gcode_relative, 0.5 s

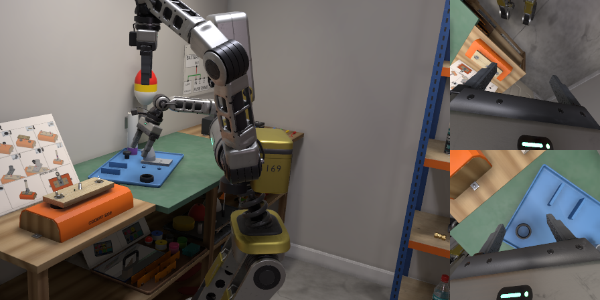R 362 -451 139, 39 10 -91, 49 -86 12, 86. L 308 147 514, 0 0 -100, 0 100 0, 110. Base. Camera 241 1430 696, -11 -95 -28, -99 10 7

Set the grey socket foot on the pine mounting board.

T1 G91 G1 X-40.1 Y-109.0 Z0.5 A4.4 B-5.1 C-17.5 S86.0
